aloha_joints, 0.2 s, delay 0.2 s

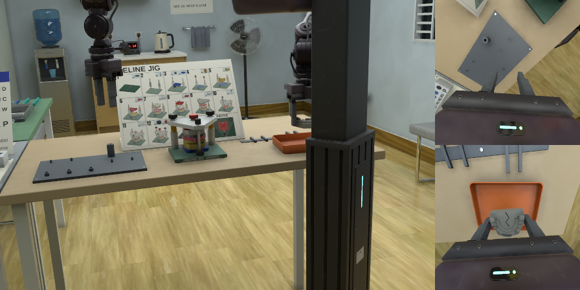R joints 56 72 -136 133 -18 -52 -25, 111 -235 86, 0 0 -100, -61 -79 0, 71. L joints 99 42 -125 95 -60 3 -130, 487 235 196, 0 0 -100, -100 4 0, 44. Torso joints 896. Base. Camera -602 1088 413, 61 -75 -26, -78 -62 -5
[1.719, 0.729, -2.177, 1.662, -1.052, 0.061, -2.261, 0.40, 0.972, 1.254, -2.370, 2.323, -0.316, -0.909, -0.432, 0.65, 0.896, 0.000, 0.000, 0.000]

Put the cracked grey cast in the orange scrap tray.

[1.719, 0.729, -2.178, 1.662, -1.051, 0.060, -2.261, 0.40, 0.774, 1.159, -2.217, 2.150, -0.250, -0.860, -0.476, 0.56, 0.896, 0.000, 0.000, 0.000]
